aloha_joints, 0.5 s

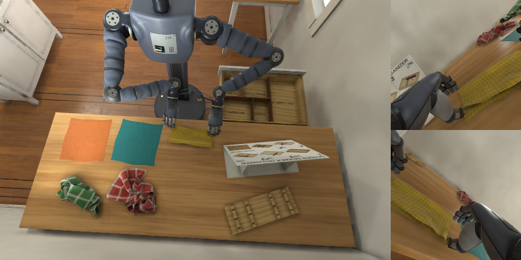R joints 70 4 -110 114 10 -109 115, 432 55 206, 37 -2 -93, 93 -6 37, 44, tips 15 17 125, 21 76 126, 4 76 125, -13 77 121, -28 79 109. L joints 61 77 -101 132 -11 -53 96, 463 272 208, 37 -2 -93, -92 6 -37, 44, tips 15 -17 125, 21 -76 126, 4 -76 125, -12 -77 122, -28 -79 109. Torso joints 745. Base. Camera 788 196 1202, -30 -1 -95, -7 100 1
[1.070, 1.336, -1.764, 2.305, -0.187, -0.922, 1.683, 0.46, 0.015, -0.017, 0.125, 0.021, -0.076, 0.126, 0.004, -0.076, 0.125, -0.012, -0.077, 0.122, -0.028, -0.079, 0.109, 1.217, 0.074, -1.915, 1.992, 0.181, -1.906, 2.002, 0.46, 0.015, 0.017, 0.125, 0.021, 0.076, 0.126, 0.004, 0.076, 0.125, -0.013, 0.077, 0.121, -0.028, 0.079, 0.109, 0.745, 0.000, 0.000, 0.000]

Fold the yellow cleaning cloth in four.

[1.099, 1.356, -1.751, 2.333, -0.136, -0.924, 1.647, 0.46, 0.015, -0.017, 0.125, 0.021, -0.077, 0.126, 0.004, -0.076, 0.125, -0.012, -0.077, 0.122, -0.028, -0.079, 0.109, 1.247, 0.071, -1.900, 2.014, 0.214, -1.923, 2.002, 0.46, 0.015, 0.017, 0.125, 0.021, 0.076, 0.126, 0.004, 0.076, 0.125, -0.013, 0.077, 0.121, -0.027, 0.078, 0.109, 0.744, 0.000, 0.000, 0.000]
